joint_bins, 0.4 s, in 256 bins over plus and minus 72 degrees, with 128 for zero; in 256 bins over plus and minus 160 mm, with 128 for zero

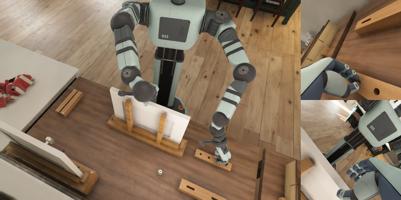R joints 117 -1 27 52 -25 -102 -122, 504 -60 337, 0 -1 -100, -98 18 0, 37, tips 12 15 104, 18 64 106, 4 64 105, -10 64 102. L joints 81 29 57 61 48 27 -7, 600 331 34, 0 0 -100, -70 -71 0, 2, tips 13 -31 104, 20 -45 105, 5 -46 105, -8 -35 48. Torso joints 815. Base. Camera 982 2 1007, -58 -6 -81, -16 99 4

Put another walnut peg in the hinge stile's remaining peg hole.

128 128 128 128 128 128 128 118 128 128 128 128 128 128 128 128 128 128 128 128 132 136 134 138 131 131 130 0 128 126 127 128 129 127 128 130 128 128 128 128 128 128 128 128
